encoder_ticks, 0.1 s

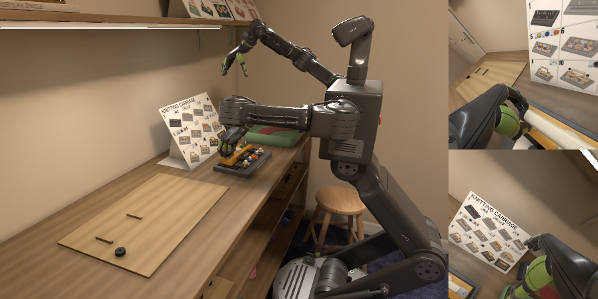R joints 114 35 -77 80 -101 94 -136, 563 -179 384, 0 0 -100, 100 0 0, 96, tips 15 -12 123, 21 106 124, 4 106 125, -13 107 122, -28 104 102. L joints 94 16 -103 104 59 -100 144, 491 51 80, 16 -13 -98, -62 -79 0, 23, tips 15 -28 124, 24 -65 125, 6 -65 125, -9 -40 66, -22 -40 59. Torso joints 360. Base. Camera -41 1133 574, 42 -83 -37, -89 -45 -1
3350,2442,1169,2963,897,3113,504,96,15,-12,123,21,106,124,4,106,125,-13,107,122,-28,104,102,3112,2231,876,3232,2719,912,3688,23,15,-28,124,24,-65,125,6,-65,125,-9,-40,66,-22,-40,59,360,0,0,2048

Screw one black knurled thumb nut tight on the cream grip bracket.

3350,2442,1169,2962,897,3113,503,96,15,-12,123,21,106,124,4,106,125,-13,107,122,-28,104,102,3112,2231,876,3231,2719,912,3687,5,16,-44,119,23,-59,123,6,-59,122,-9,-40,63,-21,-40,57,360,0,0,2048
